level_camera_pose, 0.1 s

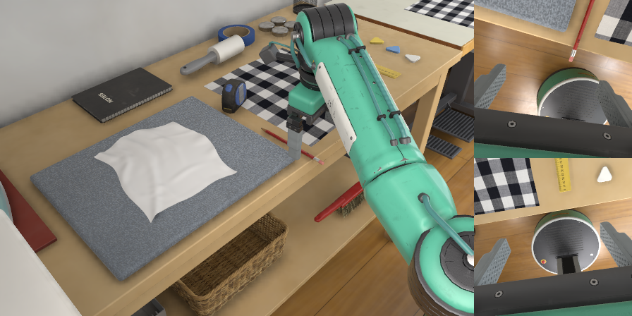R 368 312 1002, 0 100 0, 73 0 69, 110. L 120 480 645, 1 99 16, 64 -13 76, 110. Camera 590, -2 64 77, 100 4 0
R592578500500600500573500569110 L530620411501599516564487576110

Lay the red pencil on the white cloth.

L528620418499599516566489574110
